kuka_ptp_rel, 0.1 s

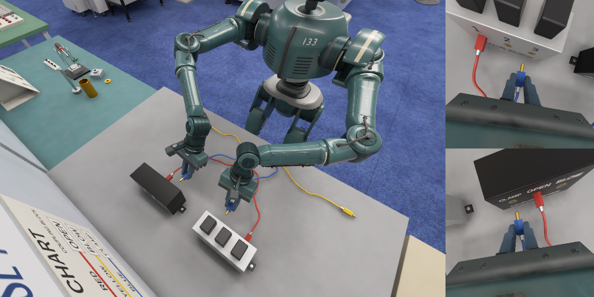R joints 95 13 -112 68 -102 60 -114, 636 -73 76, 43 -4 -90, -6 -100 2, 17. L joints 79 24 -85 75 -122 75 -119, 627 126 74, 42 5 -91, 12 -99 0, 17. Torso joints 409. Base. Camera 805 258 735, -42 -37 -83, -63 78 -3

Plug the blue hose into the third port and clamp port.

R: PTP_REL {A1 -0.82, A2 -0.28, A3 0.16, A4 -1.35, A5 0.30, A6 -1.03, A7 -2.03}
R: GRIP(0.0)
L: PTP_REL {A1 -0.44, A2 -0.55, A3 -0.12, A4 -1.27, A5 0.13, A6 -1.40, A7 -1.68}
L: GRIP(0.0)
